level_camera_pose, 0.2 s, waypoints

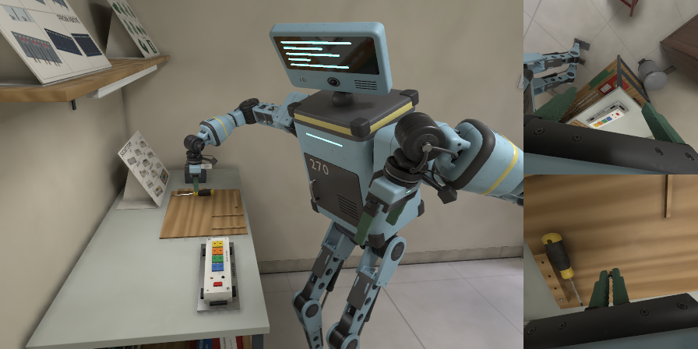R -286 623 1469, -1 100 0, 18 0 -98, 8. L 242 352 639, -17 97 19, -74 0 -67, 110. Base. Camera 715, 1 35 94, 100 -2 0
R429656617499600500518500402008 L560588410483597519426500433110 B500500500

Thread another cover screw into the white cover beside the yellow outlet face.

R433656606500600501533501406000
